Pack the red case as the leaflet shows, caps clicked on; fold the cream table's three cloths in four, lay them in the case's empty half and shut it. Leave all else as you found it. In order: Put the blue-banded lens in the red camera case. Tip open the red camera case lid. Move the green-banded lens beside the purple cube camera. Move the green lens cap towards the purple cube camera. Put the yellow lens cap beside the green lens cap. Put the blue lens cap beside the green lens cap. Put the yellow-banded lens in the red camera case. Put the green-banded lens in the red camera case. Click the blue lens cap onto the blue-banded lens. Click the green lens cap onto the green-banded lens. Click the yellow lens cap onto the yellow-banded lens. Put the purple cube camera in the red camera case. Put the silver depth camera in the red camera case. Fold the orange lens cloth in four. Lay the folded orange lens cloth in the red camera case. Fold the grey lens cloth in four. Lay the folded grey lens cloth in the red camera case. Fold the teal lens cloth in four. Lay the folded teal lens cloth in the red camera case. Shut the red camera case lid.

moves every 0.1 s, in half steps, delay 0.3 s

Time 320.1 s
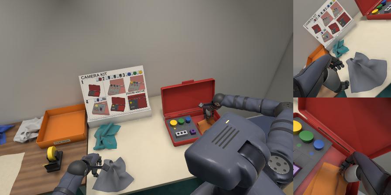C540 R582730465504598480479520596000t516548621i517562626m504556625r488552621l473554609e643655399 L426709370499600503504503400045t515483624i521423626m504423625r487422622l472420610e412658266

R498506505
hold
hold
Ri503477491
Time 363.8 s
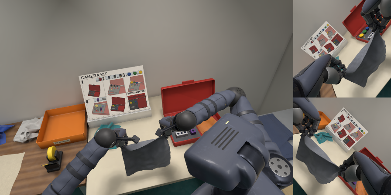C540 R510674388499600500452499588000t514542624i522550625m502548626r488547622l472549609e588638413 L461677378500600500492500400000t517453622i526443626m504447624r487451622l473449609e409654295

hold
hold
hold
hold
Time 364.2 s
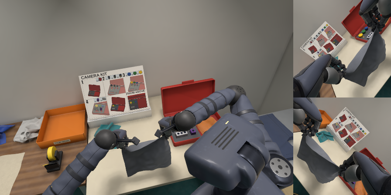C540 R510674388500600500452500587000t514542624i522550625m502548626r488547622l472549609e587637412 L461678377500600500492500400000t517453622i526443626m504447624r487451622l473449609e409654295

hold
hold
hold
R498508505e503502501 L500510504
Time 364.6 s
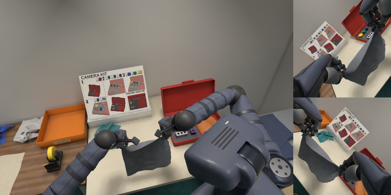C540 R510674388500600500452500587000t514542624i522550625m502548626r488547622l472549609e587638412 L461678378500600500492500400000t517453622i526443626m504447624r487451622l473449609e409654295

R498520510e509496500 L498520510
R498528513e513492500 L498528513
R497532515e513502502 L497534515
R496534518 L496534518
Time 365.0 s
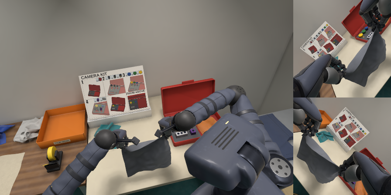C540 R510675389500600500452500587000t514542624i522550625m502548626r488547622l472549609e588637413 L461679378500600500492500400000t517453622i526443626m504447624r487451622l473449609e409655295

R496534522 L495534521
R495532525 L494532523
R495530525 L495530528
R495528528 L495526528
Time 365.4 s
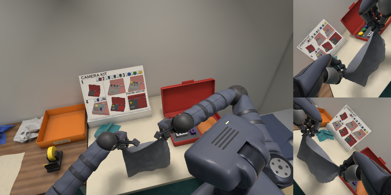C540 R509682392500600500452500587000t514542624i522550625m502548626r488547622l472549609e590640413 L460686382500600500492500400000t517453622i526443626m504447624r487451622l473449609e410658296

R494526531 L495526528
R494524531 L494524531
R494524531 L494524531
R494526531 L494524531
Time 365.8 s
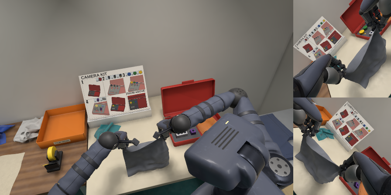C540 R508688398500600500452500587000t514542624i522550625m502548626r488547622l472549609e592644414 L459693387500600499492500400000t517453622i526443626m504447624r487451622l473449609e410660300

R494524531 L494524531
R494524531 L494526531
R495526530 L494526531
R494524531 L494524531e505506518
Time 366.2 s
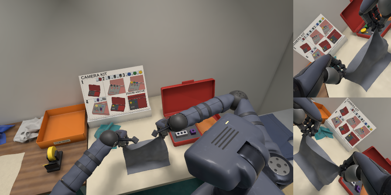C540 R506694405500600500451500587000t514542624i522550625m502548626r488547622l472549609e593648414 L458698394500600499492499400000t517453622i526443626m504447624r487451622l473449609e411663305

R494524531e505522502 L494524531e506506520
R494524531 L493524529e507506521
R494524531 L494524531
R493524529 L494524531
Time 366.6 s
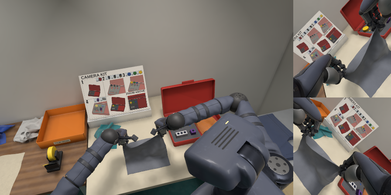C540 R505699411500600500452500587000t514542624i522550625m502548626r488547622l472549609e594652415 L456703401500600500492500400000t517453622i526443626m504447624r487451622l473449609e413665309

R494526531 L494526531
R494526531 L494524531
R495524528 L493522529
R496518522 L493518522
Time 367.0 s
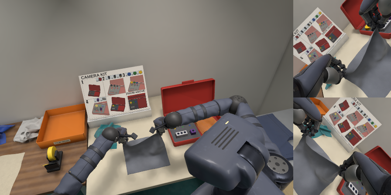C540 R503704417500600500452500587000t514542624i522550625m502548626r488547622l472549609e595655415 L455708407500600499492499400000t517453622i526443626m504447624r487451622l473449609e414667313

R497512515 L497512515
L499506507
hold
hold
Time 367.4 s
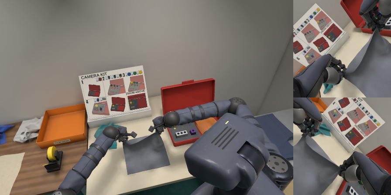C540 R502709424500600500452500587000t514542624i522550625m502548626r488547622l472549609e595658415 L454713413500600500491500400000t517453622i526443626m504447624r487451622l473449609e416669317

hold
hold
R502506492503500501500 L502502492
R503512485505500504500 L504506482
R506516477507500505500 L505512475
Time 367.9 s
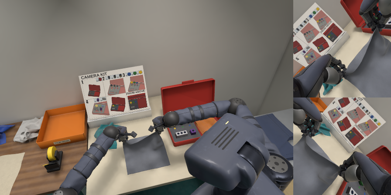C540 R502710424500600500452500587000t514542624i522550625m502548626r488547622l472549609e595658415 L453714414500600500492500400000t517453622i526443626m504447624r487451622l473449609e416669317

R507520471509500504500 L505514472
R508522468510500506500e502508499 L506514469
R506522469510500506500e502512499 L506516469
R506522469510500506500e499518498 L508516468
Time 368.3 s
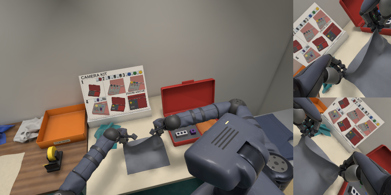C540 R502712421497600503452496587000t514542624i522550625m502548626r488547622l472549609e596660415 L454715411500600500492500400000t517453622i526443626m504447624r487451622l473449609e415670315

R508522468509500504500e496522497 L506516469
R508522468509502504500e492520498 L507516471
R508520468509502504500e489520497 L507516471
R507522467509500504500e489520497 L506518469
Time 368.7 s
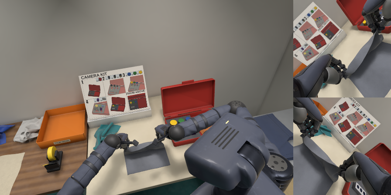C540 R504717415493599511452487587000t514542624i522549625m502548626r488547622l472549609e596663414 L456719404500600500492500400000t517453622i526443626m504447624r487451622l473449609e414671310

R506520469510500506500e489520497 L506516469
R506522469510502506500 L507516471
R507524471509502504500 L505518472
R507524471509502504500 L505518472
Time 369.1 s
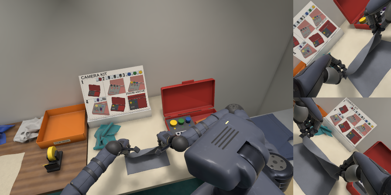C540 R505722408489598519453478586000t514542624i521549625m502548626r488547622l472549609e594669414 L457723397500600500492500400000t517453622i526443626m504447624r487451622l473449609e412672303

R506524469509502504500 L507518471
R506524469509502504500 L507520471
R507524471509502504500 L506520474
R507528476509502504500e482524492 L503524485
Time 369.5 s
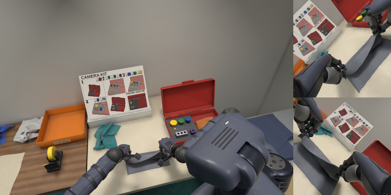C540 R507727402486596526456471585000t514542624i521549625m502548626r488547622l472549609e591675412 L458726391500600500492500400000t517453622i526443626m504447624r487451622l473449609e412673298

R504530482509502504500e482522492 L502526495
R502526487506502503500 L500522500
R501518493504502503500 L499514503
L500506504
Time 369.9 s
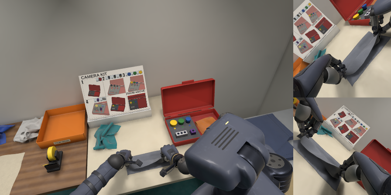C540 R508732396483593533458463583000t514542624i521549625m502548626r488547622l472549609e587680411 L459731386500600500492500400000t517453622i526443626m504447624r487451622l473449609e412675296

L501502502
hold
hold
hold
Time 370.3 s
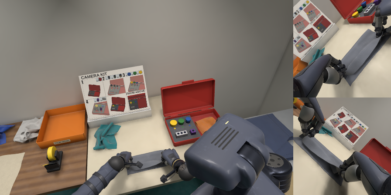C540 R508735395482592535459461583000t514542624i521549625m502548626r488547622l472549609e586683410 L459734387500600500492500400000t517453622i526443626m504447624r487451622l473449609e412676296

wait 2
Rt504523488i498488494m503495496r500504500l499505501 Lt501484492i495514494m500501498r500495501l499495501
Rt502501498i500508501m501510500r499514501l498512501 Lt499507500i496499498m500489500r499483501l498485502
Rt501482501i500518501m501519500r499520500l500523500 Lt499525502i496485499m500486500r500478501l500478501
Rt503478501i501521500m501521499r500523501 Lt500530503i498483499m500481501r501485499l501485500
Rt501479501i500517499m501516499r501513499l501510499 Lt500524502i499484500r501492499
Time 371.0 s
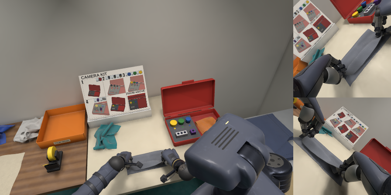C540 R508735395482592535459461583000t513542623i520551625m503551626r487551622l471554610e586683410 L459734387500600500492500400000t515453621i524442626m504444624r487445623l471443610e412676296

Rt500491500i500508499m501507499l501505499 Lt500510501i499494500r500494499l501494499
Rt500498500i500502500 Lt500502500
Rt500501500l501503500 Lt500499500i500501500
hold
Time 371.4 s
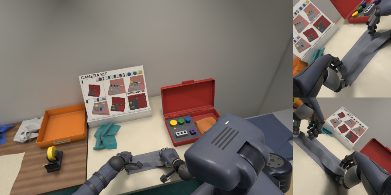C540 R508735395482592535459461583036t515521624i521572625m504572625r488572622l472572609e586683410 L459734387500600500492500400041t515482624i521425625m504426625r488428622l472427610e412676296

hold
hold
hold
hold
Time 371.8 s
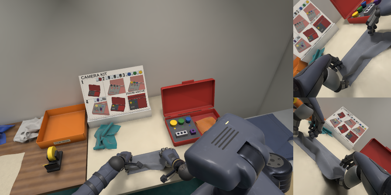C540 R508735395482592535459461583035t515522624i521572626m504572625r488572621l473575609e586683410 L459734387500600500492500400040t515481624i521425625m504425625r487425622l473423609e412676296

hold
R503494489t500498500i500502500m500502500r500503500l500502500 L501484497t500501500
R506486477t500495500i500504500m500504500r500505500l500504500 L500466496i500499500m500499500r500499500l500499500
R504474473496494497500i500505500m500505500r500505500l500505500 L495450498
R499466478493488495500t500496500 L486442503500498500500e494470497
R495462491489480492500t500497500i500503500m500503500r500503500l500503500 L474442511500496500500e494470497
R490464503485476490500i500502500l500502500 L466448516500496500500e496472502
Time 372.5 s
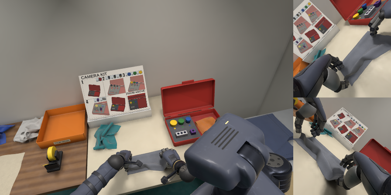C540 R509733392482592534459461583041t515519624i521575626m504575625r488575621l473577609e585683409 L459729386500600500492500400041t515481624i521425625m504425625r487424622l473423609e412674296

R487464509484474488500t500498500i500502500r500502500 L463452520500496500500e496478502
R487466509485472490500l500501500 L461454521500496500500
R484472509489470492500e530450509 L457458525500492500500
R481482508492470493500 L455466531500490500500
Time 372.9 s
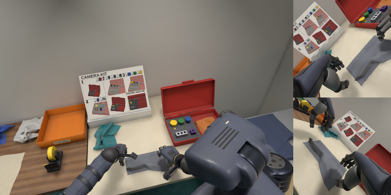C540 R507725390485596522442473577048t515515624i521578626m504579625r488579621l473581609e590673413 L452716389500600500495500400042t515482624i521425625m504424625r487424622l473422609e410667295

R478492510494468494500 L455476538502488499500
R478498510496468493500 L455486542503484501500
R478498510497468495500 L454492545503482501500
R478500510497468495500 L454494545503484501500
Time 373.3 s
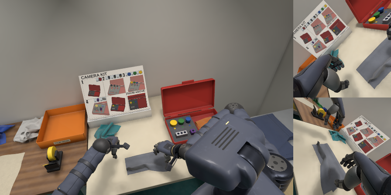C540 R503721392487598513425482563049t515515624i521579626m504579625r488579621l472582609e595664414 L443709396501600500501500400042t515482624i521425625m504424625r487424622l473422609e410665298

R476500511497468495500e501470502 L453494543501484502500
R476500511497468495500 L456494542501484502500
R478498510497468495500 L466496534503486501500
R477500508497468495500 L477496521503490501500
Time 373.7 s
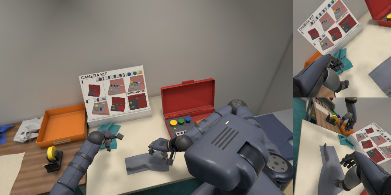C540 R498721394489599508411487544049t515515624i521579626m504579625r488579621l472582609e597659415 L433707406500600501514501401042t515482624i521425625m504424625r487424622l473422609e411666304

R477498508497468495500 L490496510
R477498508497468495500
R477498508497468495500 L500500500
R478500510497470495500e470462495
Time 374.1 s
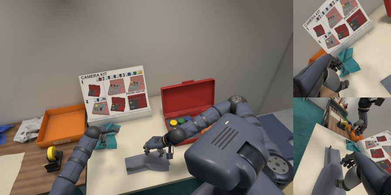C540 R494721395492600504403491524049t515515624i521579626m504579625r488579621l472582609e595654415 L427707411500600502521502402042t515482624i521425625m504424625r487424622l473422609e412666308

R481500508498476496500e470474495
R487498505499484498500
R495498503499492498500
hold
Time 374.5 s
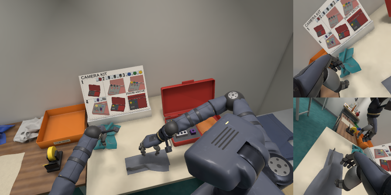C540 R488721397496600500400496500049t515515624i521579626m504579625r488579621l472582609e588646414 L427707411499600503521503402042t515482624i521425625m504424625r487424622l473422609e412666308

R502500499
hold
L501500497
L510504490
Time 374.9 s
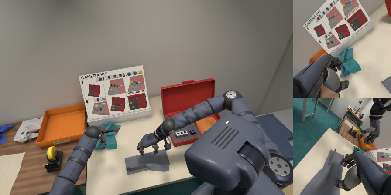C540 R488720397497600500400496496049t515515624i521579626m504579625r488579621l472582609e587646414 L427707411499600503521503402042t515482624i521425625m504424625r487424622l473422609e412666308

L524508481500502500500r500501500l500501500
L535512472t500495500i500502500m500501500
R502500499 L543514466497502499500t500498500m500502500r500502500l500502500
R508502494 L546514464497504499500t500493499i500503500
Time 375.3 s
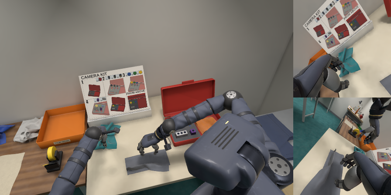C540 R488720397497600500400497496049t515515624i521579626m504579625r488579621l472582609e587646414 L430707409500600503521503402042t515482624i521425625m504424625r487424622l473422609e412666306

R516506487500498500500t500502500i500499500r500499500l500499500 L545514465t499500500m500502500r500502500l500502500
R522510481500496500500t500501500 L545516462497502499500t500496500l500501500e496498484
R526512477500494500500l500498500 L545516462497504499500t500502500i500501500m500502500r500502500l500502500
R530512475500494500500t500505500i500497500m500499500r500499500l500499500 L544514463t500496499i500502500l500501500
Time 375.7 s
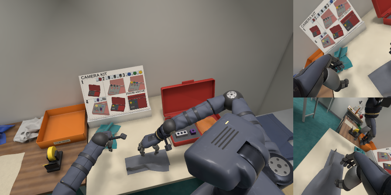C540 R489721396497600500400497496049t515515624i521579626m504579625r488579621l472581609e589646414 L439711402500600502519502402035t515477624i521427625m504426625r487426622l473424609e411667302

R530514475500494500500t500501500i500498500m500498500r500498500l500499500 L546514464500504500500t500501500m500502500r500502500l500502500
R530514475500494500500t500506500i500496500l500499500 L546516464t500496500m501500500r500501500
R530514475t500499500i500499500m500498500l500498500e516502500 L545518465497502499500t500501501m500502500r500501500
R530514475499496498500t500499500e516502500 L540528469497502499500t500495500i500502500l500501500
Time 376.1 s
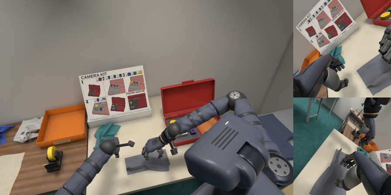C540 R495724391496600500400496491044t515518624i521577626m504578625r488578621l472580609e593648414 L449714393500600501516501401031t515475624i521429625m504428625r487428622l473426609e411668299

R528514476499494498500t500499500r500499500 L539536475t500501500i500501500r500501500l500501500
R525522480500494500500 L533546480t500496499i500502500r500501500
R519528485500496500500 L526550489t500503500i500500501
R512536489 L517558493
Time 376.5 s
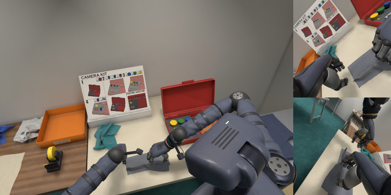C540 R502727385497600499401497488042t515518624i521575626m504576625r488577621l472578609e597649414 L458720387500600500515500401028t515473624i521431625m504430625r487429622l472427609e411670298

R504538495 L508558498
R500530500 L502546499
R500520500 L501528497500502500500i500500499
L499512498
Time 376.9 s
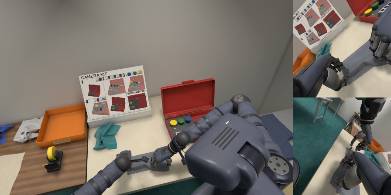C540 R505734383497600499401497486042t515518624i521575626m504576625r488576621l472578609e598655415 L462731385500600500515500401030t515475624i521431626m504430625r487430622l472428609e412676299

L500504500500500500500
R500500500
hold
hold
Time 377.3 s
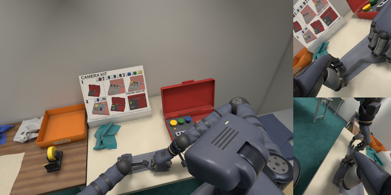C540 R505737383497600499401497486042t515518624i521575626m504576625r488576621l472578609e598657415 L461735385500600500514500401030t515476624i521431625m504430625r487430622l472428609e413678298

hold
Lt500496500i500504500m500504500r500505500l500505500
hold
Lm500505500r500505500l500505500
Lt500497500i500504500m500505500r500505500l500505500
Lt500497500i500504500r500505500l500505500
Lt500497500i500504500m500505500r500505500l500505500
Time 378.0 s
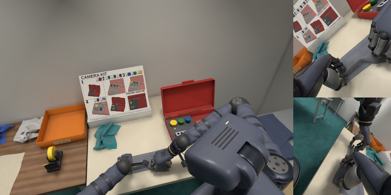C540 R505737383497600499401497486042t515518624i521575626m504576625r488576621l472578609e598657415 L462735385500600500514500401025t515473624i521434625m504433625r487434622l472431609e413678299

Lt500497500i500504500m500505500r500505500l500505500
Lt500496500i500504500m500505500r500505500l500505500
Li500504500m500505500r500505500l500506500
Lt500496500i500504500m500505500r500505500l500506500
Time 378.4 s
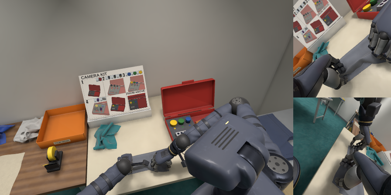C540 R505737383497600499401497486042t515518624i521575626m504576625r488576621l472578609e598657415 L462735385500600500514500401016t515469624i521438625m504439625r487440622l472438609e413678299

Lt500496500i500504500m500505500r500505500l501506500
Lt500496500i500504500m500505500r500506500l501506500
Lt499496500i500505500m500505500r500506500l500505500
Lt499496500i500505500m500505500
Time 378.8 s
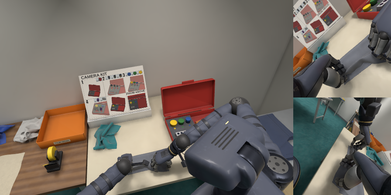C540 R505737383497600499401497486042t515518624i521575626m504576625r488576621l472578609e598657415 L462735385500600500514500401007t515466624i521443625m504445625r487445622l472444609e413678299

Lt500495500i500506500m500505500
Lt500493499i500507498
Lt501489497m501504498
Lt502474490i498513495m501508495
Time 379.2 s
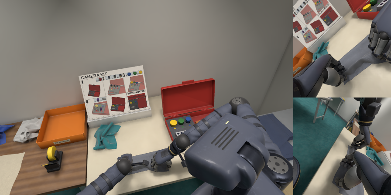C540 R505737383497600499401497486042t515518624i521575626m504576625r488576621l472578609e598657415 L462735385500600500514500401001t515464625i521447626m503450626r487453622l472451610e413678299

Lt504462482i498518492m502512493
Lt505459480i498520491m502513493
hold
Li499521490
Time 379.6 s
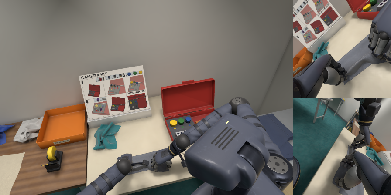C540 R505737383497600499401497486042t515518624i521575626m504576625r488576621l472578609e598657415 L462735385500600500514500401000t514464626i520450625m503451627r487453622l472451609e413678299

hold
hold
R500502500
R500504500
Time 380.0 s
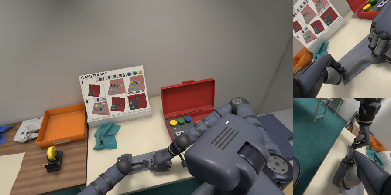C540 R505737383497600499401497486042t515518624i521575626m504576625r488576621l472578609e598657415 L462735385500600500514500401000t515463626i521449626m502451627r487453622l472451609e413678299

R500506500
R500508500
R500508500
R500508500
R500508500
